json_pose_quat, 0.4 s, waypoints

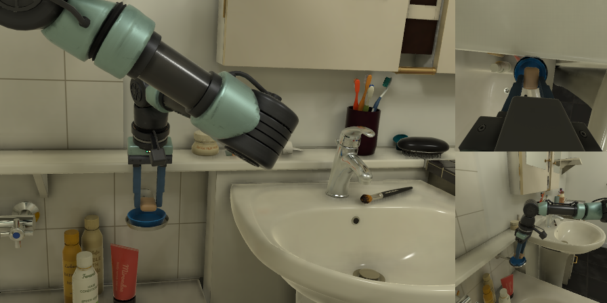R 402 -146 819, 26 0 -96, 1 -100 0, 31. Camera -501 -88 1180, 94 -22 -27, -22 -97 5
{"arm": {"position": [0.402, -0.146, 0.819], "rotation": [0.000, -0.991, -0.003, -0.132], "gripper": 0.031}}

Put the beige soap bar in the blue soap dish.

{"arm": {"position": [0.409, -0.146, 0.792], "rotation": [0.000, -0.991, -0.004, -0.133], "gripper": 0.000}}
